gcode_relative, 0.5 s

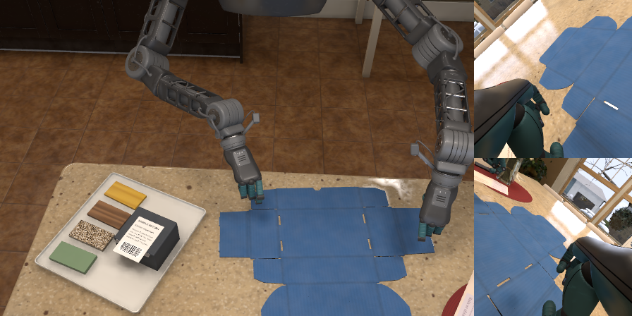R 621 -24 103, 15 8 -99, 88 44 17, 30, tips 16 16 107, 16 78 107, 6 43 74, -10 40 66. L 688 395 106, -17 5 -99, -95 25 17, 29, tips 16 -16 107, 16 -78 107, 6 -44 74, -10 -40 66. Base. Camera 1453 26 1150, -67 -7 -74, -8 100 -2

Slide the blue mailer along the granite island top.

T1 G91 G1 X-2.4 Y-0.5 Z-26.6 A0.0 B0.0 C0.0 S47.1
T1 M100 (thumb) -1.1 -11.0 17.2
T1 M100 (index) -1.1 12.9 18.4
T2 G91 G1 X-3.3 Y-0.7 Z-27.2 A0.0 B0.0 C0.0 S47.0
T2 M100 (thumb) 0.3 11.7 17.7
T2 M100 (index) -1.3 -12.2 18.6
